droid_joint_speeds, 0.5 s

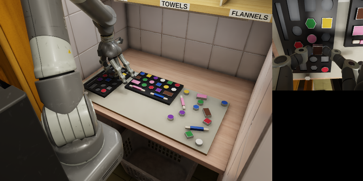R joints -56 29 -33 110 5 56 93, 502 244 72, -1 -1 -100, -10 -100 1, 22, tips 0 -24 176, 30 115 165, 0 21 178, -30 115 165. Torso joints 728. Camera -145 -361 647, 64 45 -63, 55 -83 -4

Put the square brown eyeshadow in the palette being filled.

[0.31, 0.37, 0.11, -0.58, 0.01, 0.25, -0.30, 0.95, 0.000, 0.000, 0.000, 0.000, 0.000, 0.000, 0.000, 0.000, 0.000, 0.000, 0.000, 0.000, 0.000]
